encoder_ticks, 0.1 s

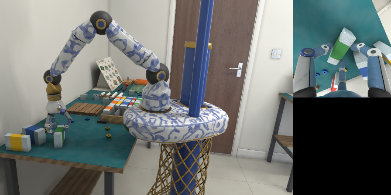R joints 9 44 -11 101 13 37 -12, 505 -145 873, -3 0 -100, 96 -28 -2, 54, tips 0 -36 147, 29 17 146, -30 18 146. Torso joints 590. Base. Camera 585 916 1342, -44 -85 -28, -89 45 5
2153,2552,1918,3202,2192,2469,1916,54,0,-36,147,29,17,146,-30,18,146,590,0,0,2048

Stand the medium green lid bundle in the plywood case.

2154,2554,1920,3200,2190,2467,1912,34,0,-24,147,20,12,146,-20,12,146,590,0,0,2048
